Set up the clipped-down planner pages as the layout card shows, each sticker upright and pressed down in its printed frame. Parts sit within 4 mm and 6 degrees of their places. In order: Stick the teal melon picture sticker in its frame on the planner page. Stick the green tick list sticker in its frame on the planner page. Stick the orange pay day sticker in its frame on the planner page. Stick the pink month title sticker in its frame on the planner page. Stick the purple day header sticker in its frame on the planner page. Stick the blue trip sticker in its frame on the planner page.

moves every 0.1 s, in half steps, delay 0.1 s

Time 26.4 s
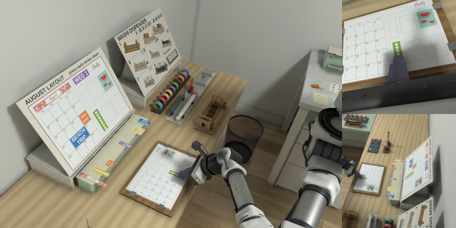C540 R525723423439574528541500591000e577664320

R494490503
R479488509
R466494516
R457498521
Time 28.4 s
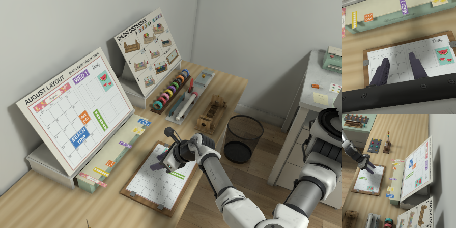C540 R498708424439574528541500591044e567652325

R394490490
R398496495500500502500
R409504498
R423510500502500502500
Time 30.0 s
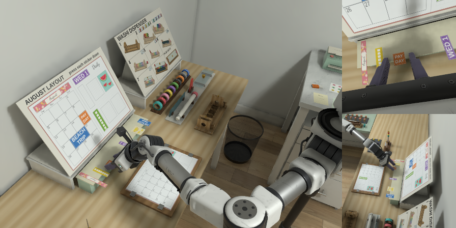C540 R461711423438573528541500591044e554652338

hold
R500500500
R500500500500500500480
hold
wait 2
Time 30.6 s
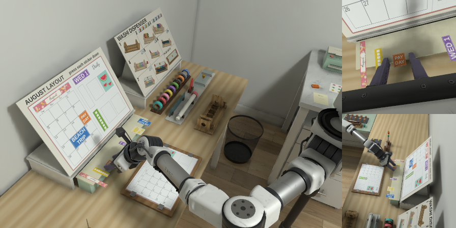C540 R460712424438573528541500591035e554653339

hold
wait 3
R502492498
R506484499
R517478496
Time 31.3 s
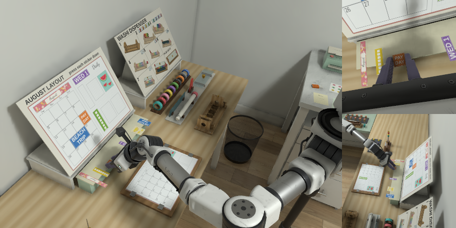C540 R460711423438573528541500591027e554653339

R533478492
R558482491498500498500
R577486494499500496500
R588494493499500494500e530482470
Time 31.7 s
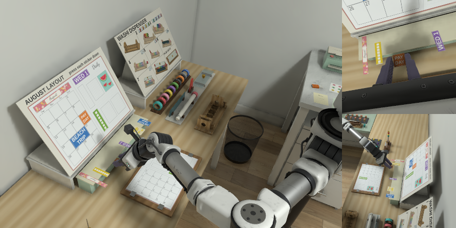C540 R469707422438573528541500591027e557650335

R592504494497500494500
R593514496497500494500
R591522496497500494500
R589530495499500494500
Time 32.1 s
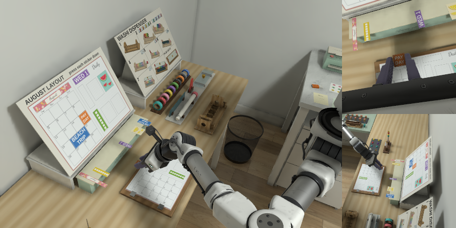C540 R489708421441576527541500591027e564648328

R585536495499500494500e523512479
R573540495499500494500
R557540495497500496500
R539532495
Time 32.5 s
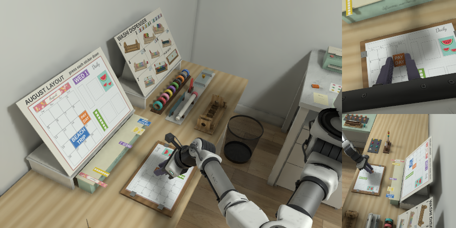C540 R505715420444578526541500591027e570652323

R523524497
R510514497500500498500
hold
hold
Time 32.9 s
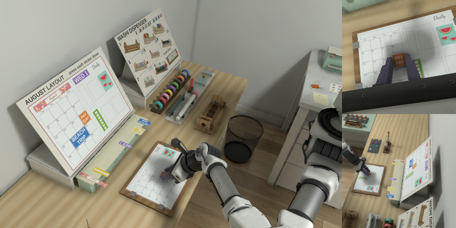C540 R510719420445579525541500591027e572655322

hold
R500508500
R500516500
R500518500
R500514500500500500514
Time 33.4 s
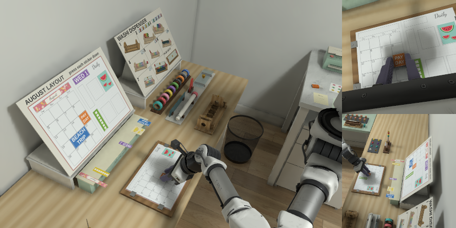C540 R510721420445579525541500591027e572656322

R500508500500500500507
hold
hold
hold
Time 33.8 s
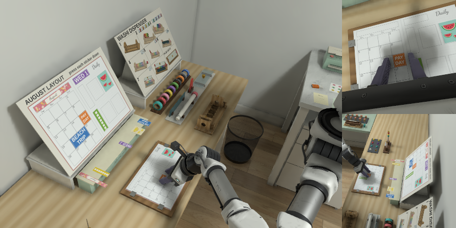C540 R510723420445579525541500591034e572658322

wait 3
R500492500
R498486500500500500479
R494488503
R489496505
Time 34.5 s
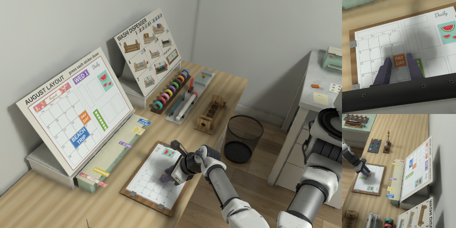C540 R510721420445579525541500591034e572657322

R492500503
hold
hold
R500500500500500500488
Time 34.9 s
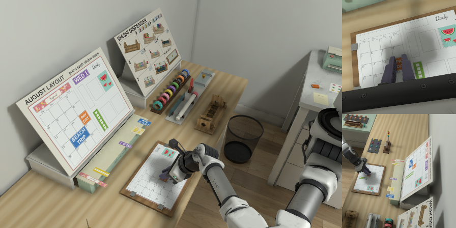C540 R508721421445579525541500591013e571657322

hold
hold
hold
R500504500
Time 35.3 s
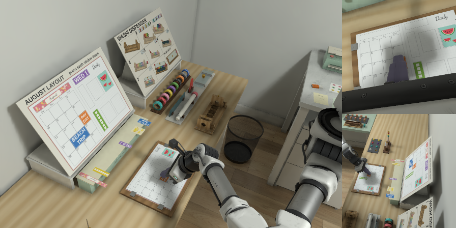C540 R508721421445579525541500591000e571657322

R500510500
R500512500
R500512500
R500510500
